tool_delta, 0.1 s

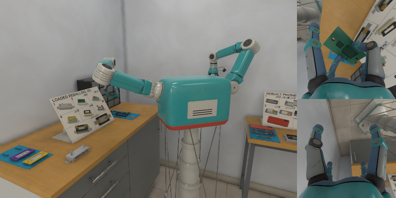R 537 274 1532, 0 100 0, -97 0 -24, 126, tips 0 -73 123, 72 0 123, 0 72 123, -72 0 123. L -261 290 1229, 0 100 0, -72 0 -69, 42, tips 0 27 122, 80 0 120, 0 -28 122, -75 0 122. Base. Camera 536, 0 26 97, 100 2 0

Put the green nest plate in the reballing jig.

R498501500500500500500i500500500 L498500501500500500485t500488495i500500500m500519493r500500500 B517499564
